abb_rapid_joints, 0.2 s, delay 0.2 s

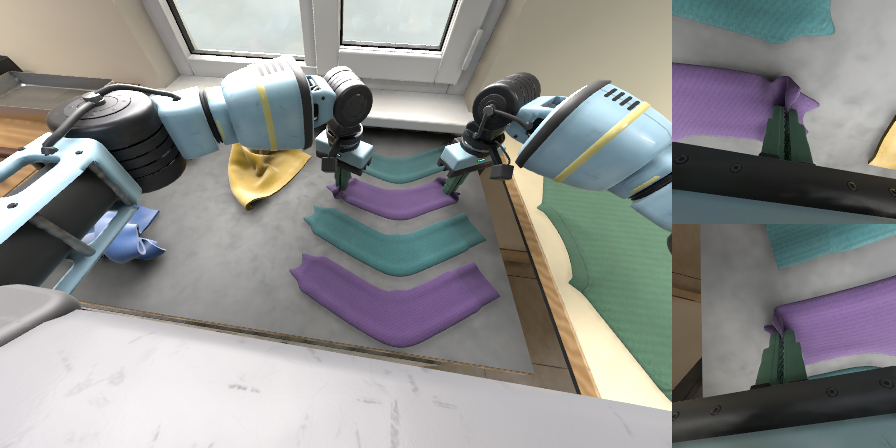R joints 117 31 -84 75 -98 90 -164, 628 -208 182, 0 0 -100, -47 88 0, 3. L joints 121 13 -91 71 86 -86 35, 605 52 181, 1 1 -100, 41 91 1, 3. Torso joints 256. Base. Head 9 57. Camera 227 11 589, 53 8 -84, 15 -99 0
T_ROB_R: MoveAbsJ [117.2,31.1,-83.8,75.4,-97.9,89.6,-164.4], vmax, fine, tool0;
T_ROB_R: g_MoveTo 3.2;
T_ROB_L: MoveAbsJ [121.4,12.8,-91.3,71.4,85.7,-86.3,34.7], vmax, fine, tool0;
T_ROB_L: g_MoveTo 3.1;
Set_torso [255.7];
Set_base [0.0,0.0,0.0];
Set_head [8.5,57.3];

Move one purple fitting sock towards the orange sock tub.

T_ROB_R: MoveAbsJ [118.0,31.2,-83.4,75.6,-97.3,90.8,-164.3], vmax, fine, tool0;
T_ROB_R: g_MoveTo 0.3;
T_ROB_L: MoveAbsJ [122.0,13.0,-90.7,71.8,86.1,-87.3,34.8], vmax, fine, tool0;
T_ROB_L: g_MoveTo 0.6;
Set_base [-0.1,0.0,0.0];
Set_head [8.6,57.3];
